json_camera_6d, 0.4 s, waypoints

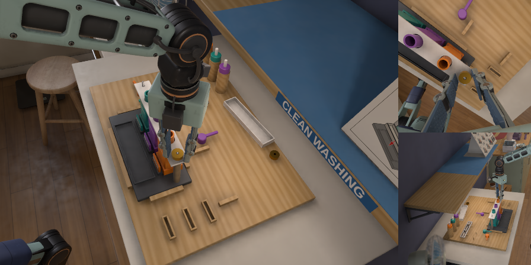R -46 38 626, -8 62 78, 97 23 -8, 34. Base. Camera 671, 8 -62 -78
{"arm": {"position": [-0.046, 0.038, 0.626], "rotation": [0.225, -0.750, 0.622, 0.971, 0.225, -0.081], "gripper": 0.034}, "base": [0.000, 0.000, 0.000]}

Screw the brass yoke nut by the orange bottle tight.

{"arm": {"position": [-0.046, 0.038, 0.626], "rotation": [-0.590, -0.659, 0.467, 0.803, -0.423, 0.420], "gripper": 0.034}, "base": [0.000, 0.000, 0.000]}
